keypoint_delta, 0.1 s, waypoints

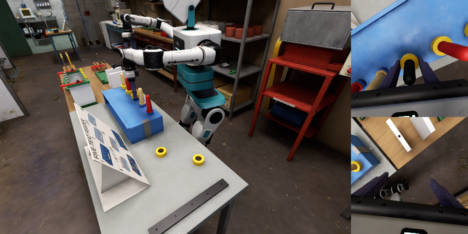R -368 367 1434, 0 100 0, 21 0 98, 128. L -283 504 989, 0 100 0, -25 0 97, 53. Base. Camera 643, -3 57 82, 100 4 0

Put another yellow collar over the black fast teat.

R500500500502500500498500500 L500503500502500492498500508
